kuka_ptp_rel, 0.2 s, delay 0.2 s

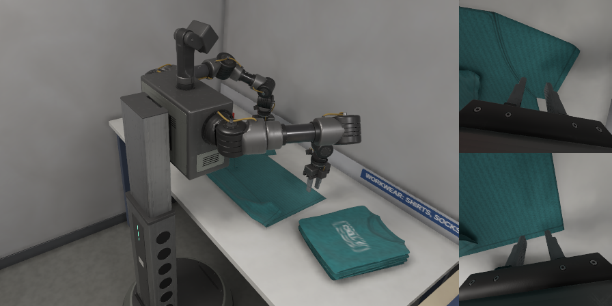R joints 97 33 -123 98 -60 2 69, 525 -278 74, 0 0 -100, 100 -8 0, 38. L joints 92 13 -119 65 -64 14 30, 621 185 74, -1 0 -100, 90 -43 -1, 38. Torso joints 785. Base. Camera -577 -1069 1046, 52 66 -53, 81 -59 6

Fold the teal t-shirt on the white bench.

R: PTP_REL {A1 -0.58, A2 -1.91, A3 -1.74, A4 -4.17, A5 1.75, A6 1.64, A7 -2.95}
R: GRIP(33.8)
L: PTP_REL {A1 -2.35, A2 -5.03, A3 -5.28, A4 -11.72, A5 1.29, A6 7.17, A7 -5.43}
L: GRIP(33.7)
